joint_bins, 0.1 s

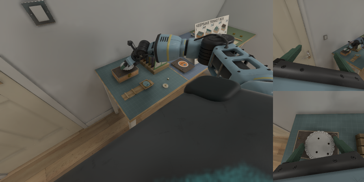R joints 105 51 -97 84 -110 38 25, 677 -312 90, 61 20 -77, 31 -95 0, 98. L joints 49 64 55 123 -77 85 -16, 338 432 551, 87 -48 -7, -47 -79 -39, 110. Torso joints 433. Base. Head -34 53. Camera 161 -42 533, 50 -34 -80, -56 -83 0

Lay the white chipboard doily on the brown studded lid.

128 127 128 127 129 128 127 219 128 128 128 128 128 128 128 255 128 128 128 128 128 128
